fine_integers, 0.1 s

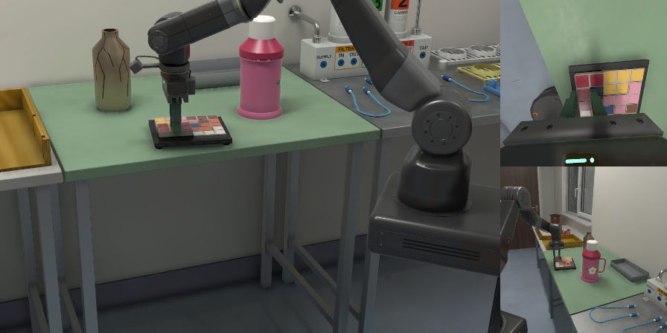R 661 -9 49, 0 0 -100, 53 -85 0, 25. Base. Camera -55 1511 680, 30 -87 -40, -94 -34 2
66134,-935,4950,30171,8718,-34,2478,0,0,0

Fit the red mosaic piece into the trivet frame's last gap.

66084,-960,4471,30169,8719,-38,1279,0,11,0
